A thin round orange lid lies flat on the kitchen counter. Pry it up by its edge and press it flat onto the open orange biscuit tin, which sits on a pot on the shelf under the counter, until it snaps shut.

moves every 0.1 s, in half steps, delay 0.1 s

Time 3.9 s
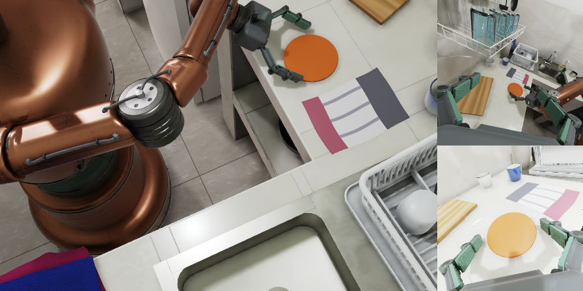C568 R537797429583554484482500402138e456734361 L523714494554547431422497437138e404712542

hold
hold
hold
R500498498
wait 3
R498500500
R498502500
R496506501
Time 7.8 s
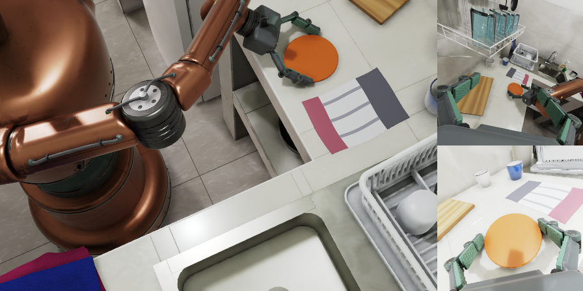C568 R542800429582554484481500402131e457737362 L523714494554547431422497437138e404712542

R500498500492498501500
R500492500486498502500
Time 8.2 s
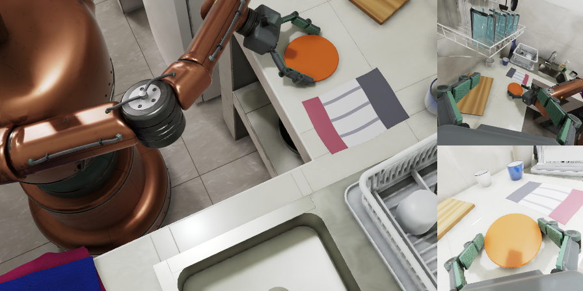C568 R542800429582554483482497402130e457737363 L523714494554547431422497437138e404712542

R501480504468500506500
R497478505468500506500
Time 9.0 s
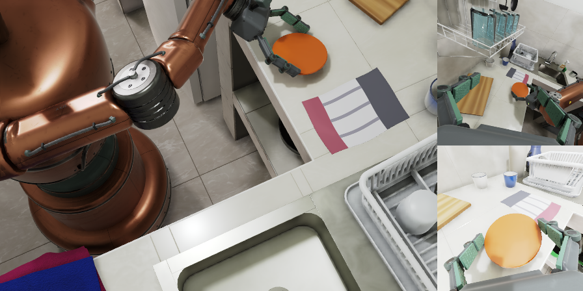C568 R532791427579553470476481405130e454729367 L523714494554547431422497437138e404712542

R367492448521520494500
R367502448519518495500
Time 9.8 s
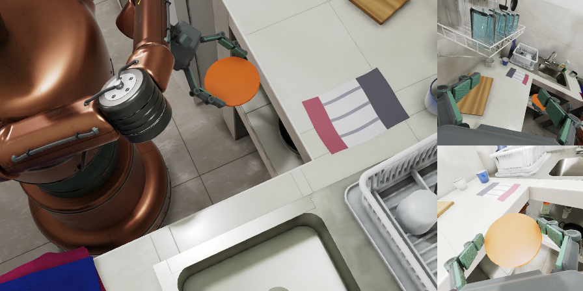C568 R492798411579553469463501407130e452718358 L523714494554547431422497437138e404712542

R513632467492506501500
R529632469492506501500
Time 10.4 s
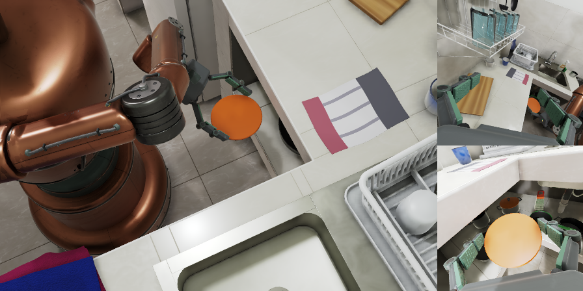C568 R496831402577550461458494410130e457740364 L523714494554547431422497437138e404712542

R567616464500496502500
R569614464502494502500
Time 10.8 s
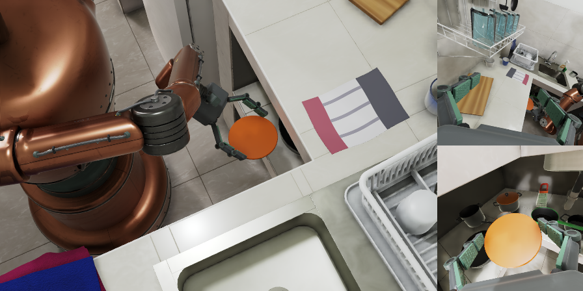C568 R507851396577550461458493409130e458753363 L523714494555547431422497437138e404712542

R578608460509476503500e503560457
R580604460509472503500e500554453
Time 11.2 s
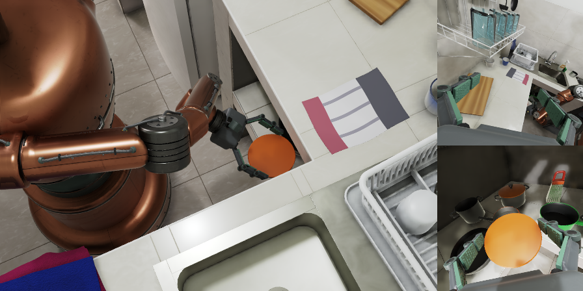C568 R521869390580552471468496405130e458765357 L523714494554547431422497437138e404712542

R546556476507474503500
R533538482505480503500
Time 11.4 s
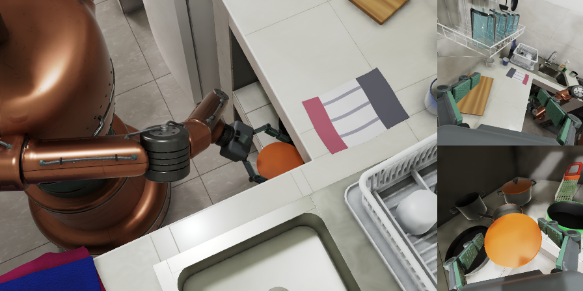C568 R526877387582553480477498403130e458769353 L523714494554547431422497437138e404712542

R521520490
R509508494502494502500
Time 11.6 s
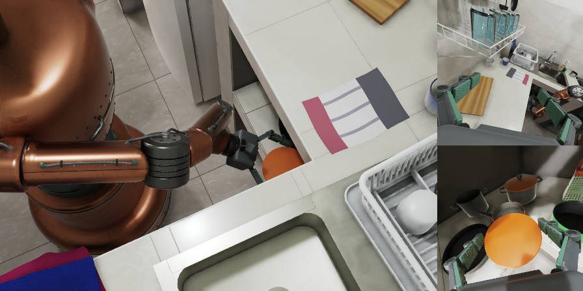C568 R530880385583554486483500401130e458771351 L523714494554547431422497437138e404712542

hold
hold
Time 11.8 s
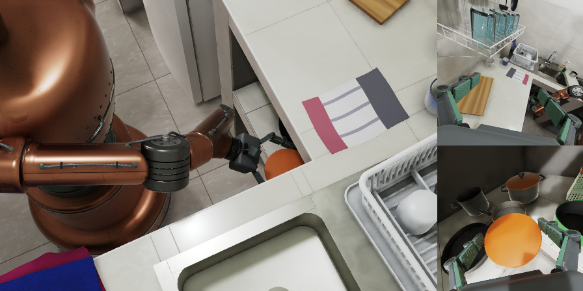C568 R531882385583554488486500401130e458771350 L523714494554547431422497437138e404712542

hold
hold
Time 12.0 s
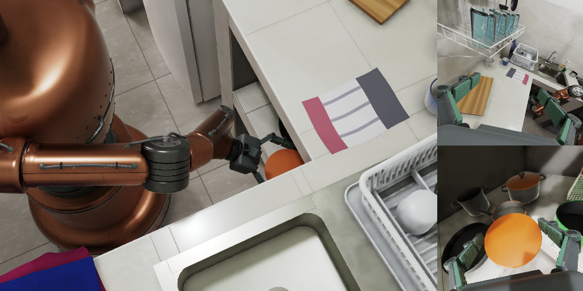C568 R531882384583554488486500401130e458771349 L523714494554547431422497437138e404712542

R522498498
R546498494
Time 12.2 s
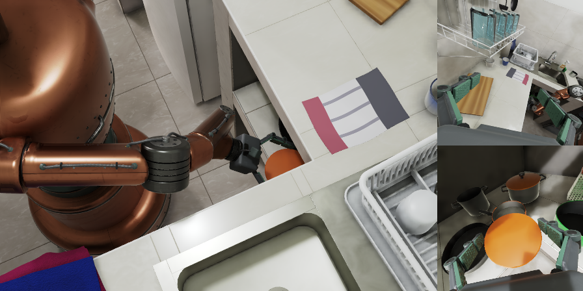C568 R531882384583554488486500401130e458771349 L523714494554547431422497437138e404712542

R572498491
R583498489
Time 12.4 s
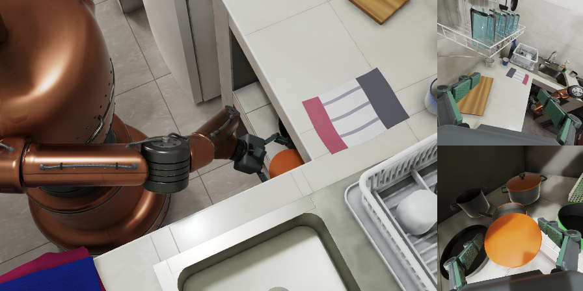C568 R535882384583554488486500401130e458772349 L523714494554547431422497437138e404712542

R589498488e495524515
R587500489
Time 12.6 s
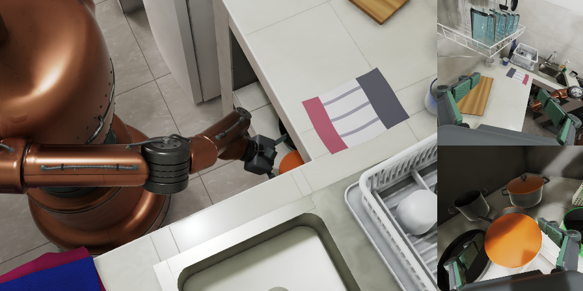C568 R543882383583554488485500401130e457774350 L523714494554547431422497437138e404712542

R581506490
R574512491
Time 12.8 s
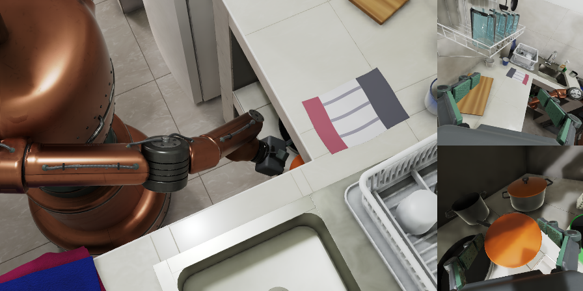C568 R550882382583554488486500401130e457776351 L523714494554547431422497437138e404712542

R554520493
R534524496
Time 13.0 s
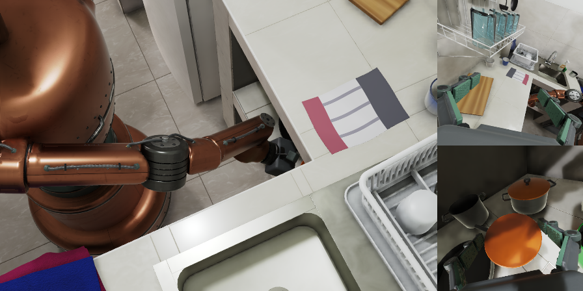C568 R557883381583555488486500401130e456780353 L523714494554547431422497437138e404712542

R516524497
R504522499
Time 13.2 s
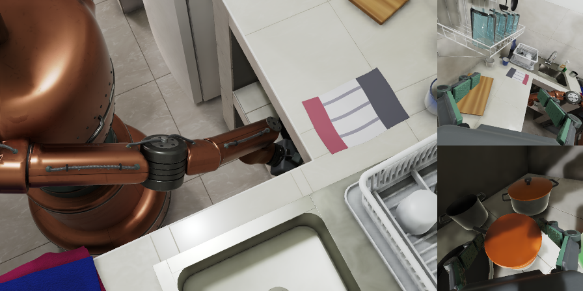C568 R559885381583555488486500401130e454784355 L523714494554547431422497437138e404712542

R502516498
R500514500
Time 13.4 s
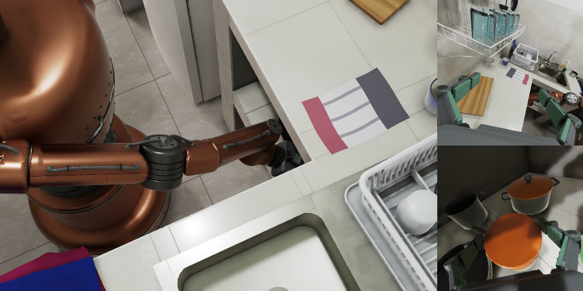C568 R560887381583554488486500401130e453787356 L523714494554547431422497437138e404712542

R498510502
R496510503
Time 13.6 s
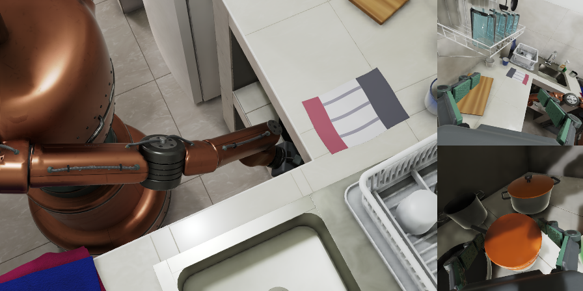C568 R560888381583554488486500401130e453789357 L523714494554547431422497437138e404712542

R496508503
R496510503
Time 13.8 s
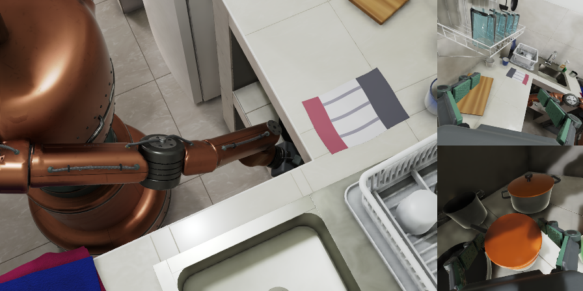C568 R560889381583554488486500401130e452790358 L523714494554547431422497437138e404712542

R494514503
R493518505
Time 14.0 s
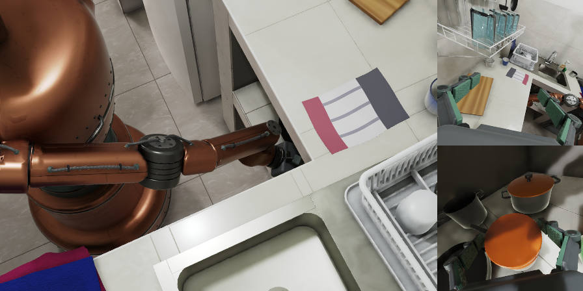C568 R560889381583554488486500401131e452790358 L523714494554547431422497437138e404712542

hold
hold
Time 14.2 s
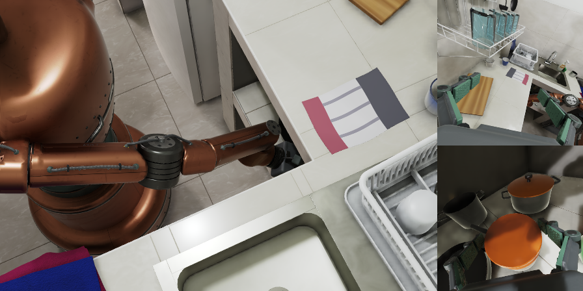C568 R560889381584554488486500401131e452791358 L523714494555547431422497437138e404712542

hold
R493522505
R491524506
R491528506
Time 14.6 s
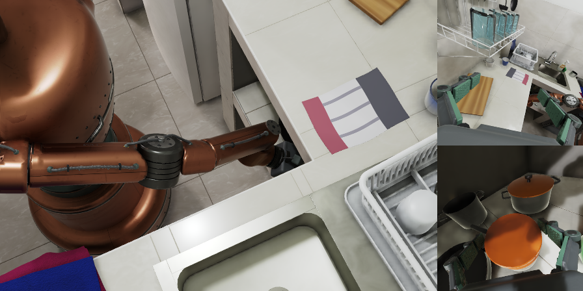C568 R560889381584553488486500401131e451791358 L523714494554547431422497437138e404712542

R489530506
hold
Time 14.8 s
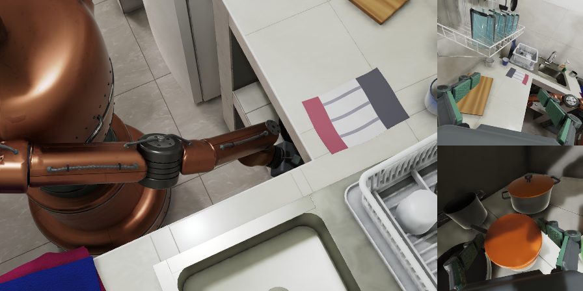C568 R560889381584553488486500401131e451791359 L523714494555547431422497437138e404712542

hold
R492518503
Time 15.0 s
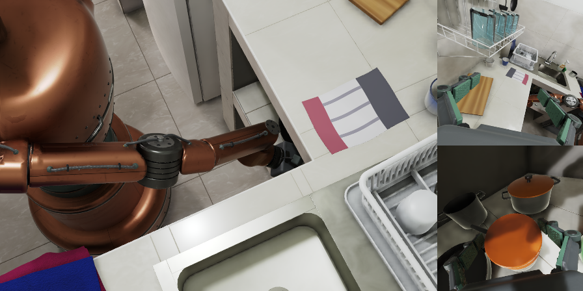C568 R560889381584553488486500401131e451791359 L523714494555547431422497437138e404712542

R496506501501500504510
R498502500
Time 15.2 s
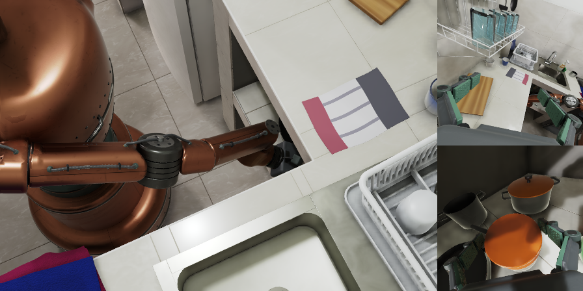C568 R560889381584553488486500401131e451791359 L523714494555547431422497437138e404712542

R502494500
R504484497
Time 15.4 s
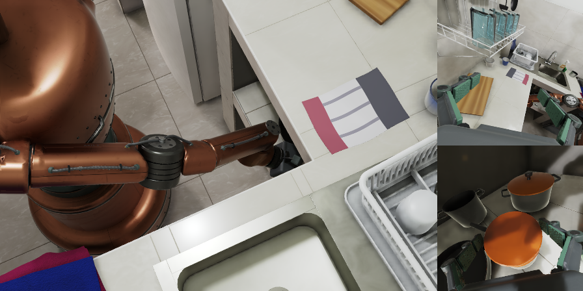C568 R559890382583554488486500401137e452791358 L524714494554547431422497437138e404712542

R500486498
R498484498
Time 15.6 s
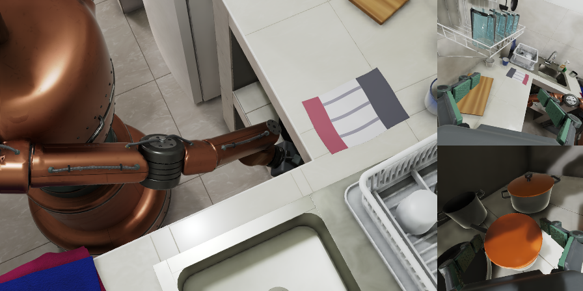C568 R559889381583554488486500401138e452790358 L523714494554547431422497437138e404712542

R496474499500500500461
R492470501
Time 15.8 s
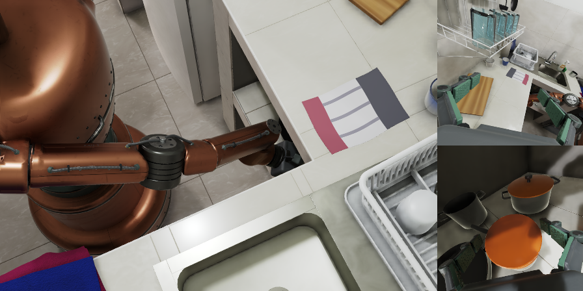C568 R559888381583554488486500401138e453789357 L523714494554547431422497437138e404712542

R490472502
R490484502
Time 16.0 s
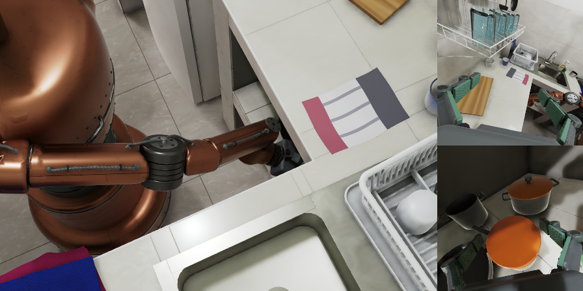C568 R559885381583554488486500401131e454786356 L523714494554547431422497437138e404712542

R492494499e506484499
R494504501e501496506
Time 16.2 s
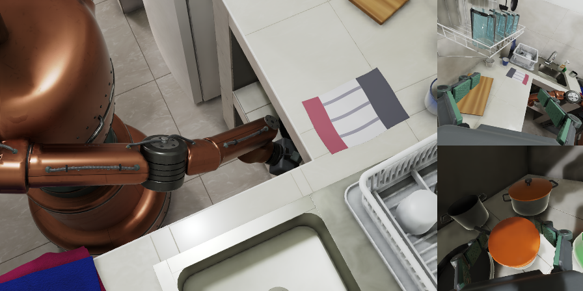C568 R558883381583554488486500401115e455783354 L523714494554547431422497437138e404712542

R496510501
R498512500
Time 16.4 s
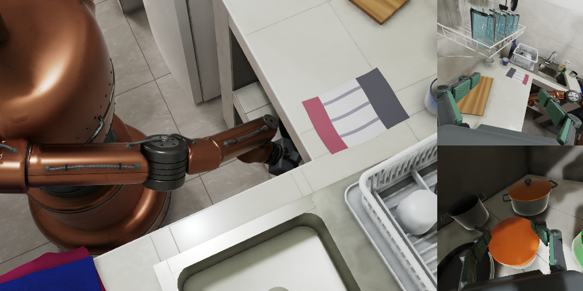C568 R558883381583554488486500401099e455783355 L523714494554547431422497437138e404712542

R498512500
R498514500
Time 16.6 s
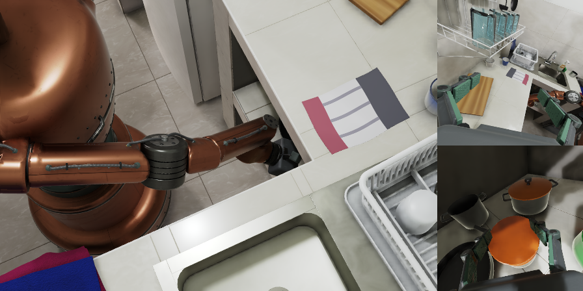C568 R557884382583554488486500401099e455783355 L523714494554547431422497437138e404712542

R496518503
R494520503
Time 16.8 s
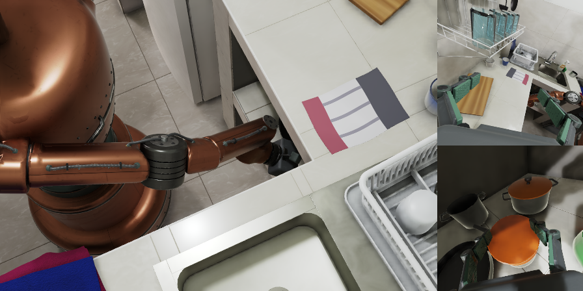C568 R557885382583554488486500401099e454784356 L523714494554547431422497437138e404712542

R493524505
R491532506
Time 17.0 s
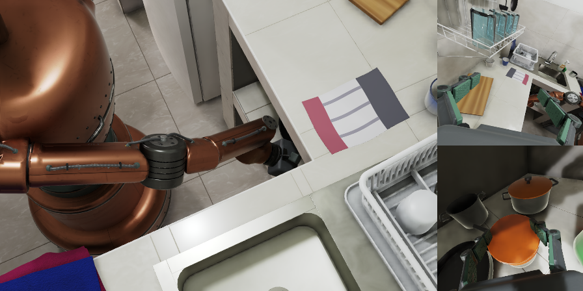C568 R557886382584553488485500401099e454786356 L523714494555547431422497437138e404712542

R489538508
R487542508
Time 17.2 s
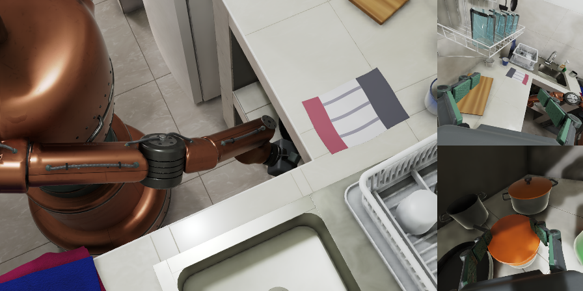C568 R557886382584552487485500401100e453786357 L523713494555547431422497437138e404712542

R485546509
R485546509
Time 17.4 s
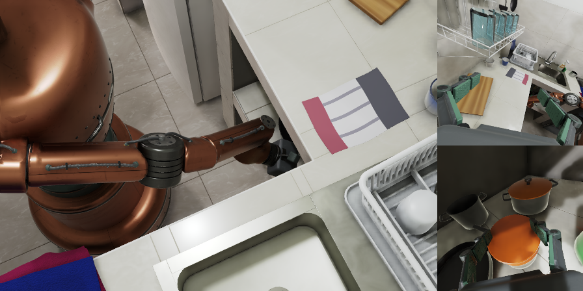C568 R557886382585551487485500401100e453788358 L523713494555547431422497437138e404712542

hold
R485546509502498510500
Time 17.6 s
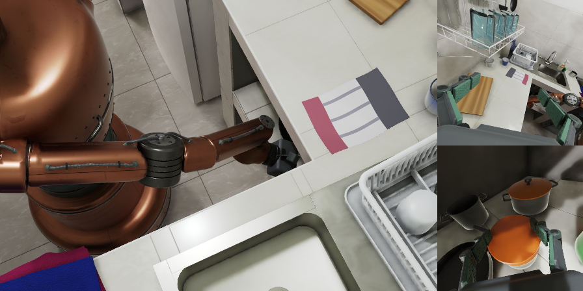C568 R557886382585551487485500401100e453788358 L522713494555547431422497437138e404712542

hold
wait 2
R485548509
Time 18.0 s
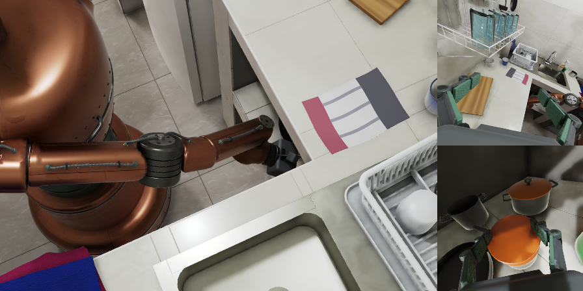C568 R557886382585550487485500401101e453788358 L522713494555547431422497437138e404712542

R485550509
R483552509
hold
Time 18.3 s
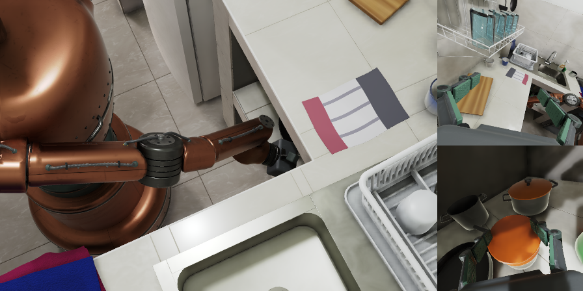C568 R557886382586550487485500401101e453788358 L522713494555547431422497437138e404712542

R483554509
hold
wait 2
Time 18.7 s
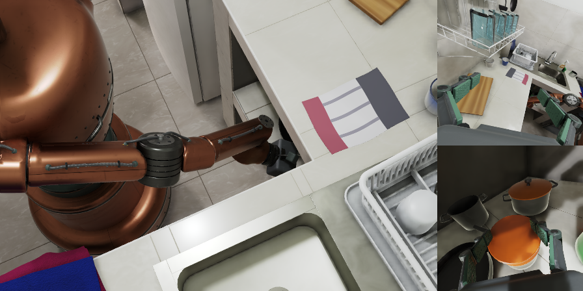C568 R557886382586550487485500401101e453789358 L522713494555547431422497437138e404712542

R487540508
R491528506
R492518503
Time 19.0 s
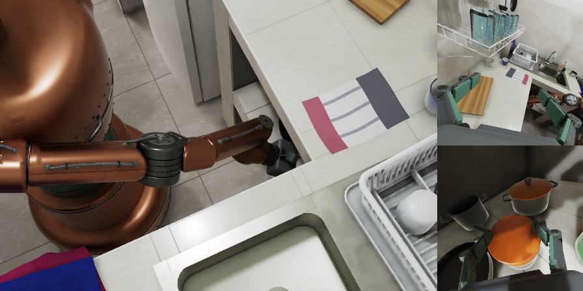C568 R557886382586550487485500401101e453789358 L522713494555547431422497437138e404712542

R496510503
R496506503
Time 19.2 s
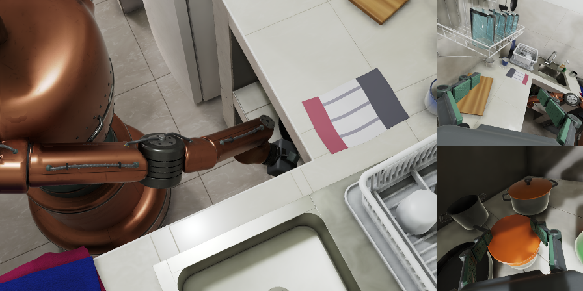C568 R557886382585551487485500401100e453787357 L523714494555547431422497437138e404712542

R498502502
R498502500
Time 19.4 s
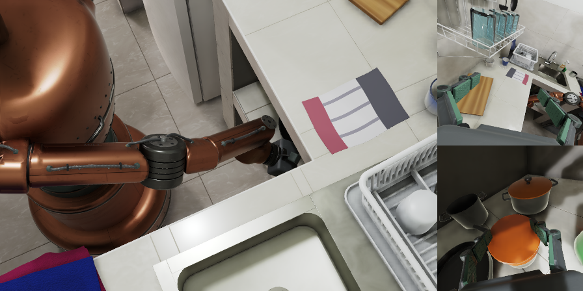C568 R557886382584553487485500401099e454786356 L523714494555547431422497437138e404712541

R500504500
R500504498
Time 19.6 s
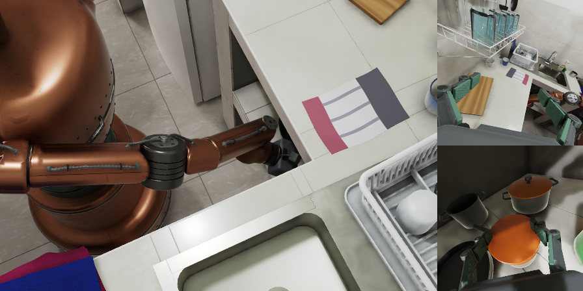C568 R557886382583554488485500401099e454786356 L523714494555547431422497437138e404712541

hold
hold
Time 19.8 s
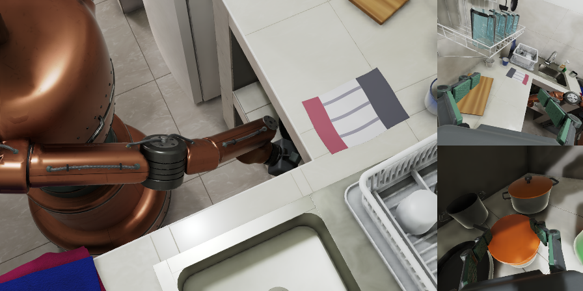C568 R557886382583554488486500401099e454786356 L523713494555547431422497437138e404712541

R500500500500500500500 L500500498
hold
hold
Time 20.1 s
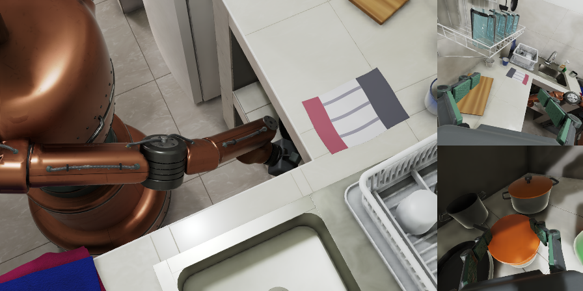C568 R557886382583554488486500401099e454786356 L523713494555547431422497437138e404712542

hold
hold
hold
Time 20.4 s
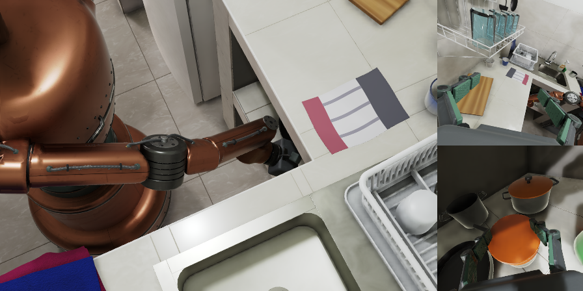C568 R558886382583554488486500401099e454786356 L523713494554547431422497437138e404712541

hold
R498492498
R496484499500500502539
R480470501
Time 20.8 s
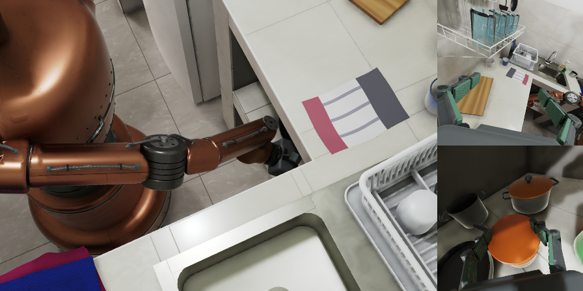C568 R557886382583554488486500401099e454785356 L523713494554547431422497437138e404712541

R460462505
R434462507
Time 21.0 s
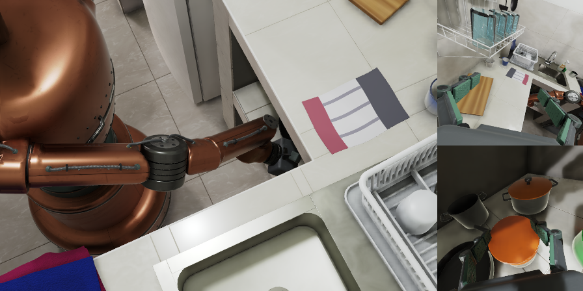C568 R557884382583554488486500401105e455782354 L523713494554547431422497437138e404712542

R420468508
R408480510e511446482
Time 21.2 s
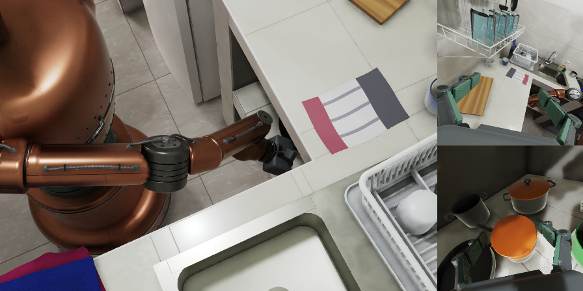C568 R552880383583555488486500401122e457777351 L523713494554547431422497437138e404712541

R404488511e508458490
R404494509e505468495
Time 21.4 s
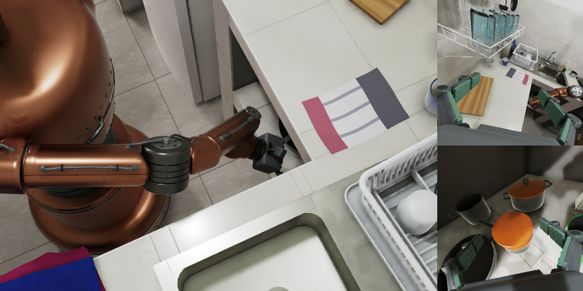C568 R545878384583555488486500401138e458772349 L523713494554547431422497437138e404712542

R406498510e504480497
R422500508e502488500
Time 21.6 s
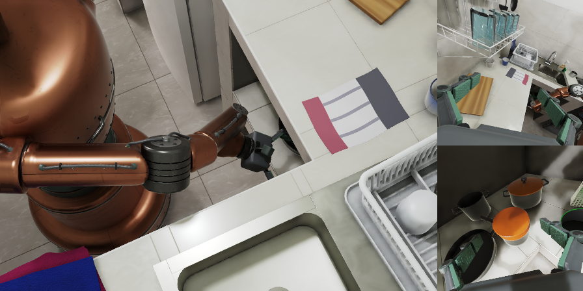C568 R537877384583555489486500401138e459768348 L523714494554547431422497437138e404712541

R440502506
R466502502
